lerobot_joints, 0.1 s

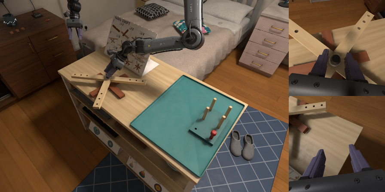R joints 38 88 -85 117 -11 -6 -115, 386 -363 186, 49 37 -79, 60 -80 0, 56. L joints 29 34 -82 102 8 -47 -126, 443 18 112, 62 -35 -71, -49 -87 0, 40. Torso joints 589. Base. Camera 948 739 825, -52 -44 -74, -64 76 0
{"right_j1.pos": 38.2, "right_j2.pos": 88.3, "right_j3.pos": -84.8, "right_j4.pos": 116.9, "right_j5.pos": -10.8, "right_j6.pos": -6.4, "right_j7.pos": -115.5, "right_grip.pos": 60, "left_j1.pos": 28.6, "left_j2.pos": 34.0, "left_j3.pos": -82.1, "left_j4.pos": 102.2, "left_j5.pos": 7.5, "left_j6.pos": -46.5, "left_j7.pos": -126.2, "left_grip.pos": 42, "t1.pos": 588.8, "forward.pos": 0.0, "left.pos": 0.0, "turn_left.pos": 0.0}

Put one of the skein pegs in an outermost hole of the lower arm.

{"right_j1.pos": 38.1, "right_j2.pos": 88.3, "right_j3.pos": -84.9, "right_j4.pos": 116.9, "right_j5.pos": -10.7, "right_j6.pos": -6.4, "right_j7.pos": -115.5, "right_grip.pos": 60, "left_j1.pos": 28.0, "left_j2.pos": 38.0, "left_j3.pos": -81.6, "left_j4.pos": 108.2, "left_j5.pos": 9.1, "left_j6.pos": -49.9, "left_j7.pos": -125.8, "left_grip.pos": 42, "t1.pos": 588.8, "forward.pos": 0.0, "left.pos": 0.1, "turn_left.pos": 0.0}
